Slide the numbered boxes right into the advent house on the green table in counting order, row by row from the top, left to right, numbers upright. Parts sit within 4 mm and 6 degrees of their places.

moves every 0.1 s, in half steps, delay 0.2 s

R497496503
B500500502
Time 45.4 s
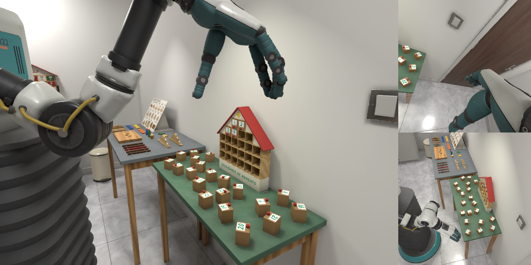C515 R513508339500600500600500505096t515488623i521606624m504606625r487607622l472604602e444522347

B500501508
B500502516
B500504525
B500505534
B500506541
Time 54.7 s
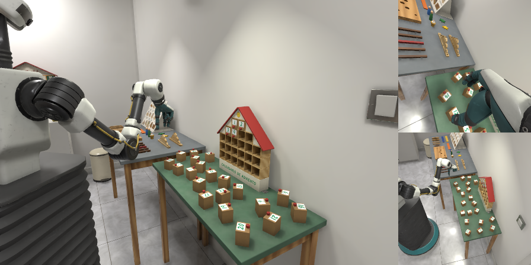C515 R453565531494600497538505592070t515504624i524588625m506591625r490540566l479539559e423573462

R570580453512542507500t500503500i500498500m500496500
R570580453512542507500i500497500m500499500
R570578453511540508500t500508499i499495499m500495499r500500498l500501499
R570580453511540508500t500503500i500498500m500498500r500500499l500501500
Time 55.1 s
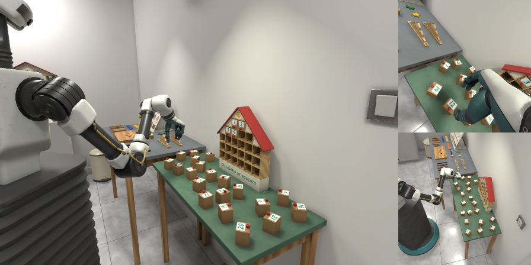C515 R467581523489599507562501578051t515514624i524579625m506581625r490540566l479539559e434583443

R568580453511538508500t500499500i500501500r500499500l500500501
R558576456512534507500t500497500m500501500r500500501
R545564464511528506500
R526542475505518504500t500499500
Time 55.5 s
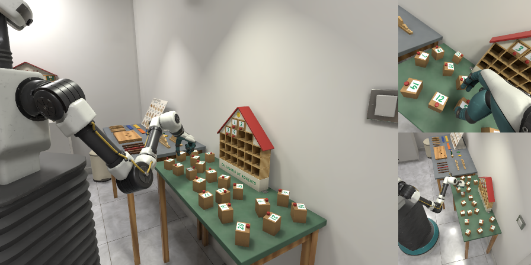C515 R481597515487598518581500559045t515517624i524577625m506578625r490540565l479539559e443585423

R511520488
R502502497500502500500
R497496500
hold
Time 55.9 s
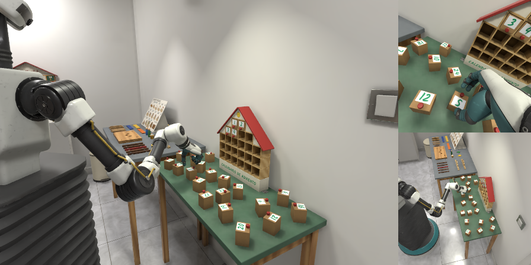C515 R488607509486596524588501548048t515515624i524578625m506578625r490540566l479539560e445585414

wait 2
R496494499
R496492499
R496492499
hold
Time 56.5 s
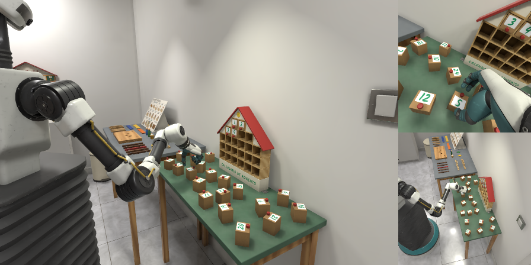C515 R488607510486596524588501548048t515515624i524578625m506578625r490540566l479539560e445585414

hold
R503502500501502498500
R506510502
R504522501
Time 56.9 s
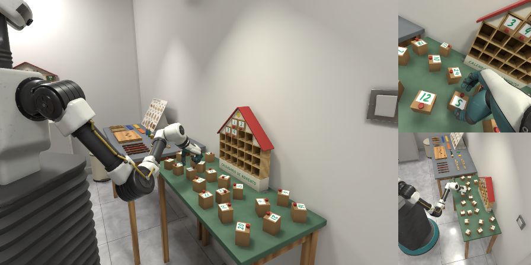C515 R488606510487596524588500547048t515515624i524578625m506578625r490540566l479539560e445585414

R500530500
R498540499
R498542499t500505500i500495500m500496500
R497532498
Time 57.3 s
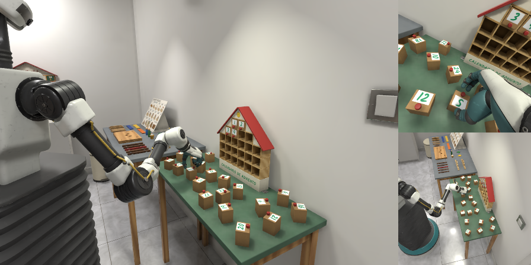C515 R489611510487596524588500547048t515515624i524578625m506578625r490540566l479539560e444586414

R497518498t500505500i500495500m500496500
R498506499t500504500i500495500m500496500
R498502499t500499500i500501500m500496500
Rt500502500i500499500m500499500
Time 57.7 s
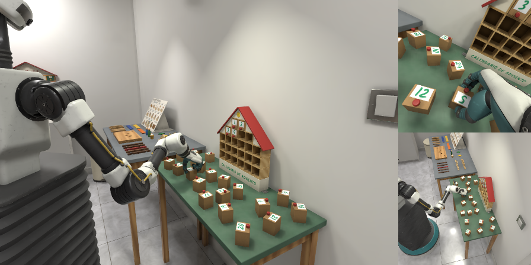C515 R489617510487596524588500547040t515519624i524574625m506574625r490540566l479539560e441588413

R498494499t500509498i499496499m500498499r500500498l500500498
R497484500t501517497i499492499m500495498r500500497l501500497
R500468497501498498500t501517497m500493498
R512440487499488492500t501516497i499491498m500492498r500500497l501501497
R530418473498474483500t501516497i499490498m500491498r500500497
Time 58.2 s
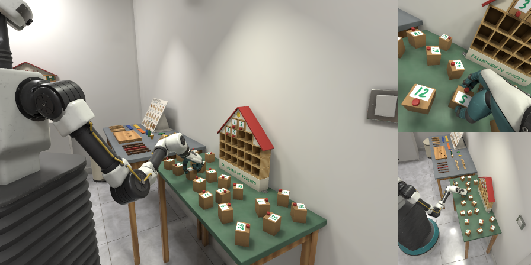C515 R489617510487596524588500547038t515521624i523573625m506573625r490540565l479539558e441588413

R546404465496460472500l501500498
R552410464492452467500r500500497l500500498
R554426471490450463500
R554446478489450462500r500501497l500500498
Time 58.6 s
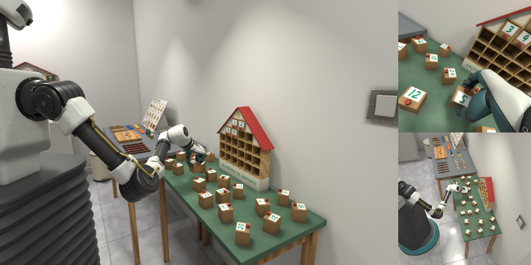C515 R494604506494597522580492559036t515521624i523572625m506573625r490540561l479540555e453580406

R548470486488452463500
R548482493488450463500r500501498l500501498
R549494502484452465500
R553502510481454468500
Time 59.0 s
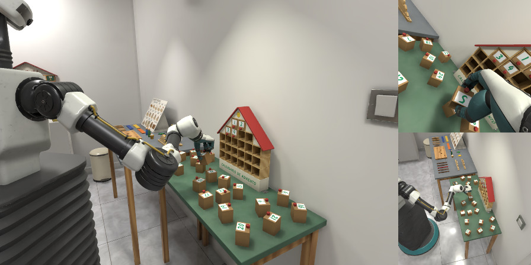C515 R506593501512598515552481583036t515521624i523572625m506572625r490541558l479540553e468563396

R547508518479456472500r500501499l500501499
R539510524478456473500
R531510526475454474500
R526506525472454471500r499501499
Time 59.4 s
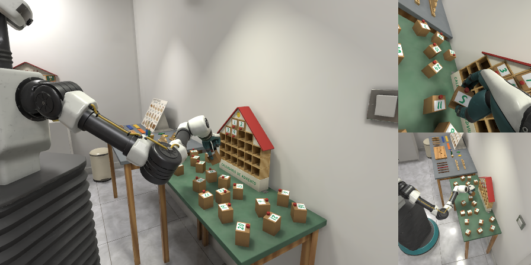C515 R516594502529595510520484597036t515521624i523572625m506572625r490541557l478541552e469562400

R521502516468458466500
R518498506463462462500
R513494500462464461500
R510490497462466461500
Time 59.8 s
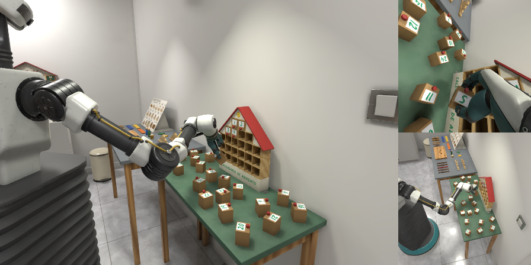C515 R523596507547588502486505599036t515521624i523572625m506572625r490542556l478542551e465567417

R505488494462468461500
R504486488459470462500
R503480482459470462500
R503476480456472462500
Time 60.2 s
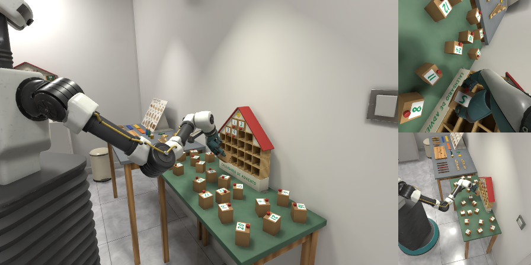C515 R526595506566575495471532590036t515521624i523572625m506572625r490542556l478542551e462569424

R502472477456474462500
R502470474455474464500
R503464472454472465500
R505462474452472467500
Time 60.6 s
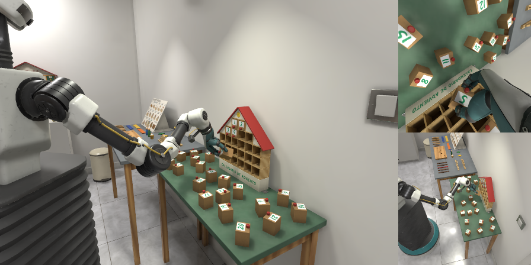C515 R528590503584554491467563570036t515521624i523572625m506572625r490542556l478542551e457572430

R508458476451472468500
R510458477449474472500
R514454481448474476500
R518452486448474479500
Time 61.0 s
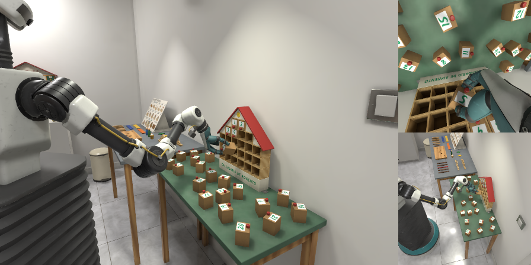C515 R530582497596529495475590536036t515521624i523572625m506572625r490542556l478542551e453574433

R522452491454478481500
R521458496464482485500
R513472500479490492500
hold
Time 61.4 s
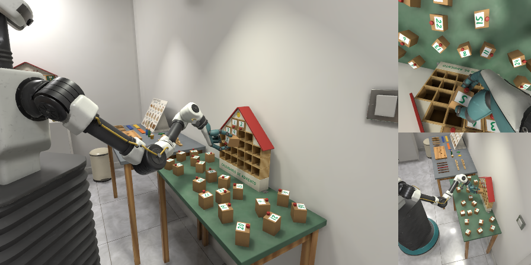C515 R534574495599516503484599505036t515521624i523572625m506572625r490542556l478542551e453573437

R498496499498500499500
hold
hold
R498490499500498503500
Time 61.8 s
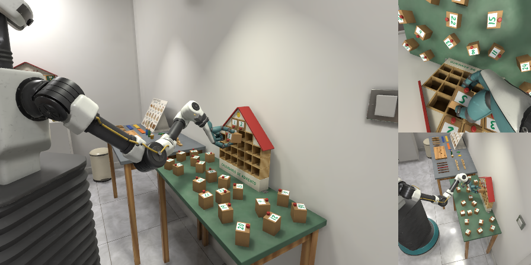C515 R536571496599513506487599494036t515521624i523572625m506572625r490542556l478542551e453572439

R500484497501498506500
R501482498
R503488502
R507492508
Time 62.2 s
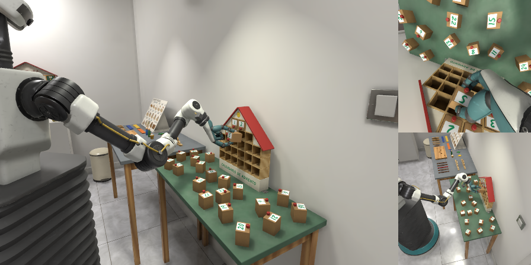C515 R536570496599515507485599494036t515521624i523572625m506572625r490542556l478542551e453571439

R509490512t502517496i500492499r500501500
R509490512
R510492510502496497500
R515498504504490491500
